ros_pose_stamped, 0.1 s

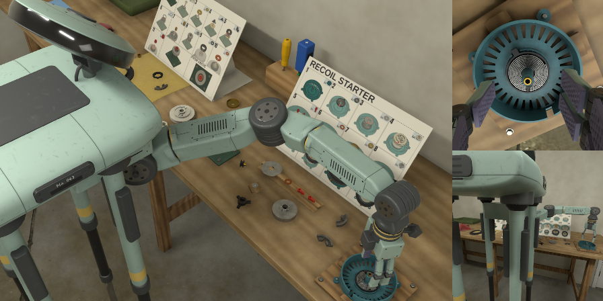R 505 -574 88, 0 0 -100, -49 -87 0, 67. Base. Camera -199 -854 1163, 46 53 -71, 76 -65 0
pose: {position: {x: 0.5045, y: -0.5739, z: 0.0878}, orientation: {x: 0.967, y: -0.255, z: -0.001, w: 0.001}}
gripper: {position: 0.0667}
base: {forward: 0.0000, left: 0.0000, turn_left: 0.000}

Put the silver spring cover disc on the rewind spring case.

pose: {position: {x: 0.5045, y: -0.5739, z: 0.0948}, orientation: {x: 0.967, y: -0.255, z: -0.001, w: 0.000}}
base: {forward: -0.0001, left: 0.0000, turn_left: 0.000}
